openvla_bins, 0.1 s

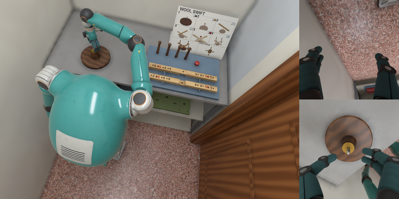R -362 -345 1179, -13 43 89, 57 77 -29, 58, tips 0 -38 137, 12 38 139, -12 37 139. L -713 423 1536, -17 64 75, 89 42 -16, 126, tips 0 75 145, 12 -74 147, -12 -74 147. Base. Camera 1873, 11 -43 -90

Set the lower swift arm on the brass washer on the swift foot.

128 127 127 128 128 128 121 128 128 128 128 128 128 128 128 128 128 128 128 128 128 128 255 128 128 128 128 128 128 128 128 128 128 128 128
